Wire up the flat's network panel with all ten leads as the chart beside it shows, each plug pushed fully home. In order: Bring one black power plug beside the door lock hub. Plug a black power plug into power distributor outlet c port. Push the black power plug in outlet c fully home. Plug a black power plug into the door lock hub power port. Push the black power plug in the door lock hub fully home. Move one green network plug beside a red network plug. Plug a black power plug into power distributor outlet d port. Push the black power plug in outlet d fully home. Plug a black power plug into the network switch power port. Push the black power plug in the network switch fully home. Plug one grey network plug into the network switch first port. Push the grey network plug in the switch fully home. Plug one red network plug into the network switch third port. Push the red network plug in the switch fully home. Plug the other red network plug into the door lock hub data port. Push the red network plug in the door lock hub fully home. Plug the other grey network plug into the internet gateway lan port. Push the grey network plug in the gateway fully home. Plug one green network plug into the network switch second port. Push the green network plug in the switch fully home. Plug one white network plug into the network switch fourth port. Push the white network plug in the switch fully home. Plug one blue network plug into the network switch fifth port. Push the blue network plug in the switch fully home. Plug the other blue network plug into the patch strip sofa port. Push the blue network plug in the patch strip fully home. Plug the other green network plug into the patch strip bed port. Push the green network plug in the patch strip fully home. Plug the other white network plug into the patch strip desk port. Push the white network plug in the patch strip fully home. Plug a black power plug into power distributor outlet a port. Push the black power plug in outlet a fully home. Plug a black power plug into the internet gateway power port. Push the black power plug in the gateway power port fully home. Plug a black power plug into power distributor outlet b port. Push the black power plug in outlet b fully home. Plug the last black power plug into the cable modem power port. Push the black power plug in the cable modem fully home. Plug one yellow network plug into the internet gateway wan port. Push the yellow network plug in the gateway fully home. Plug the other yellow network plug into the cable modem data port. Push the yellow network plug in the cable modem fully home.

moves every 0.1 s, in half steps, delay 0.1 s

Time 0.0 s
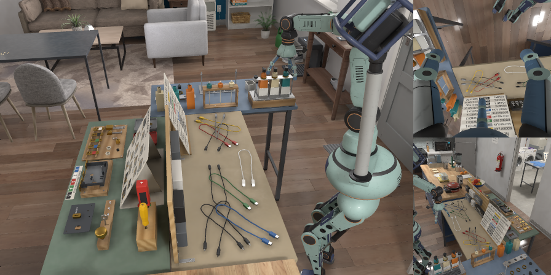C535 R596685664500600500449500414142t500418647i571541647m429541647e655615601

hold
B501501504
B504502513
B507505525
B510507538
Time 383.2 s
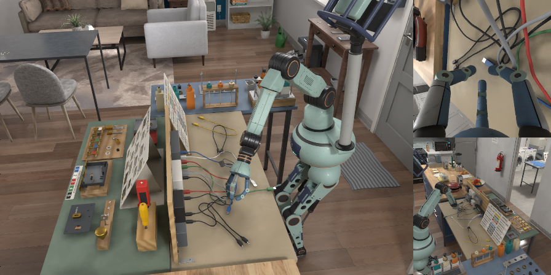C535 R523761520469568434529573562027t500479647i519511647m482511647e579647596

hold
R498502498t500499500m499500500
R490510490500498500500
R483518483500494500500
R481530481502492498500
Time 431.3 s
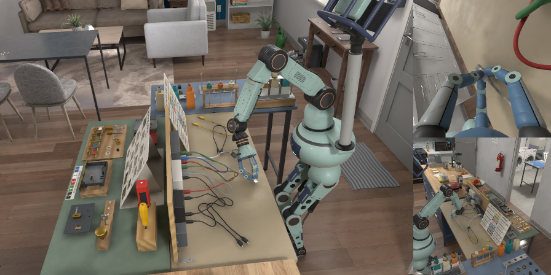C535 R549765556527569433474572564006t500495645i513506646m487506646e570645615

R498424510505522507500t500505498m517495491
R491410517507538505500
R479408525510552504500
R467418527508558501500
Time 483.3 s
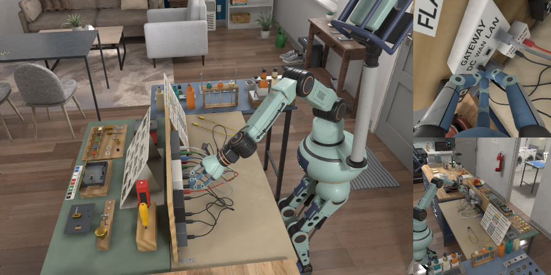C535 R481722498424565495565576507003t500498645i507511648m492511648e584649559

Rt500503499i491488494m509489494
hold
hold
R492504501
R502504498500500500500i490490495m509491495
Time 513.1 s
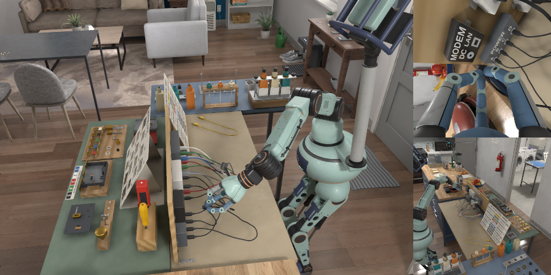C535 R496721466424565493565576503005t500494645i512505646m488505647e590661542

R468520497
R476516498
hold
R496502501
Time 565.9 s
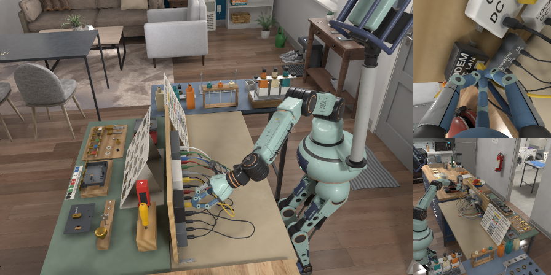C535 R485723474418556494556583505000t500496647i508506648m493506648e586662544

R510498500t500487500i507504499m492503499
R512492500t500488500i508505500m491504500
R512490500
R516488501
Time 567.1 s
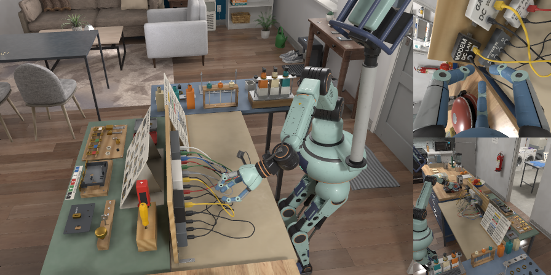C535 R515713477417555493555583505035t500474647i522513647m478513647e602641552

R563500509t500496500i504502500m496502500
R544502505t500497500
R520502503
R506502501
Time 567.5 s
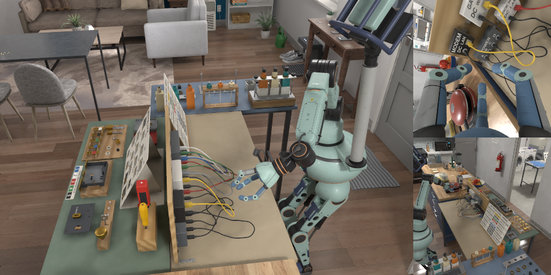C535 R525713479417555493555583505043t500470647i525515647m475515647e606637553

hold
hold
hold
hold
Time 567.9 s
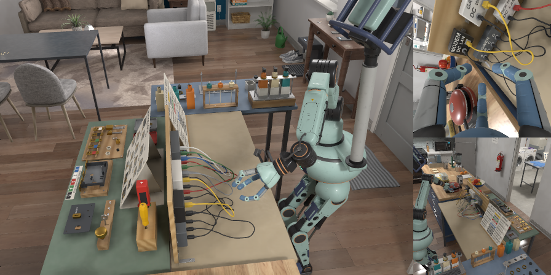C535 R525713479417556494555583505044t500470647i526515647m474515647e606637553

hold
hold
hold
hold
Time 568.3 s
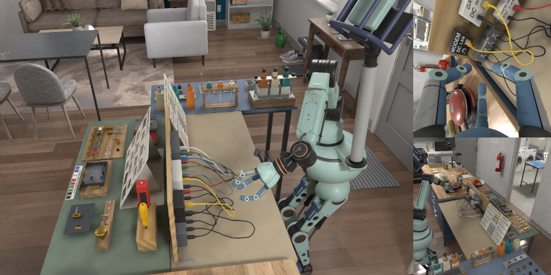C535 R525713479417556494556583505044t500470647i526515647m474515647e606637553

done
